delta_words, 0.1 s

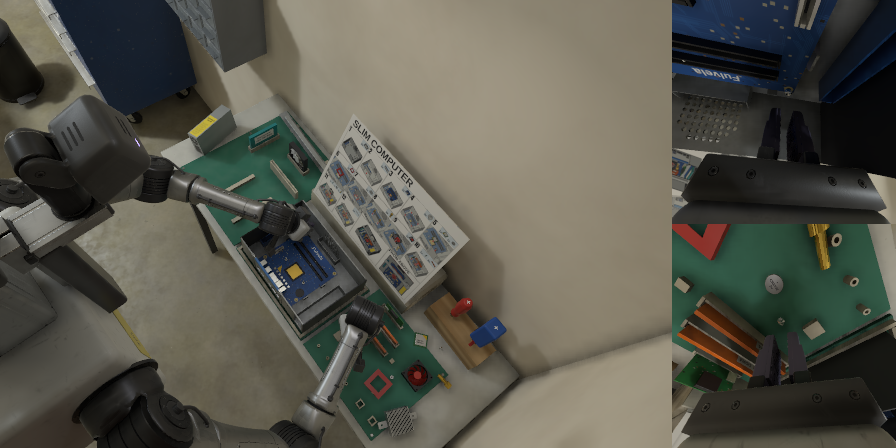R 146 1208 276, -1 100 0, -99 -1 -13, 13. L 5 1195 580, 44 84 33, -60 0 80, 12. Base. Camera 1254, 7 90 44, 100 -8 0

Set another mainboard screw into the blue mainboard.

R down 7 away 3 tipaway 0 L right 0 B500500500
